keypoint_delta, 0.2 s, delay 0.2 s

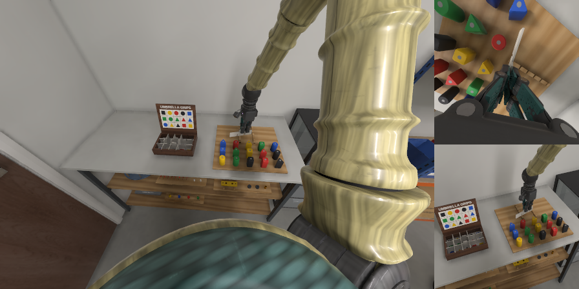R 159 539 643, 0 100 1, -19 -1 98, 3. Base. Head -24 46. Camera 662, 0 72 70, 100 0 0

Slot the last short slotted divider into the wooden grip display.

R420493490502500507493500494 B500500500
